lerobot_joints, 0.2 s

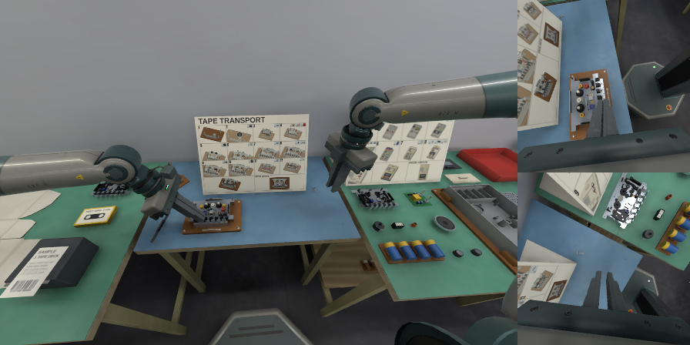R joints 120 52 -121 125 -78 75 139, 489 -273 135, 0 0 -100, -95 -30 1, 13. L joints 94 59 -104 133 -86 55 -20, 444 160 72, -1 -47 -88, -100 1 0, 1. Torso joints 630. Base. Camera 136 -6 558, 71 -5 -70, -7 -100 0
{"right_j1.pos": 120.5, "right_j2.pos": 51.9, "right_j3.pos": -120.8, "right_j4.pos": 124.8, "right_j5.pos": -77.9, "right_j6.pos": 75.1, "right_j7.pos": 138.8, "right_grip.pos": 10, "left_j1.pos": 94.4, "left_j2.pos": 59.1, "left_j3.pos": -103.5, "left_j4.pos": 132.7, "left_j5.pos": -85.6, "left_j6.pos": 54.7, "left_j7.pos": -20.5, "left_grip.pos": 1, "t1.pos": 629.6, "forward.pos": 0.0, "left.pos": 0.0, "turn_left.pos": 0.0}

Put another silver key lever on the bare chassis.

{"right_j1.pos": 120.5, "right_j2.pos": 51.9, "right_j3.pos": -120.8, "right_j4.pos": 124.8, "right_j5.pos": -77.9, "right_j6.pos": 75.1, "right_j7.pos": 138.8, "right_grip.pos": 10, "left_j1.pos": 94.1, "left_j2.pos": 59.1, "left_j3.pos": -103.6, "left_j4.pos": 132.7, "left_j5.pos": -85.9, "left_j6.pos": 54.6, "left_j7.pos": -20.6, "left_grip.pos": 0, "t1.pos": 629.6, "forward.pos": 0.0, "left.pos": 0.0, "turn_left.pos": 0.0}
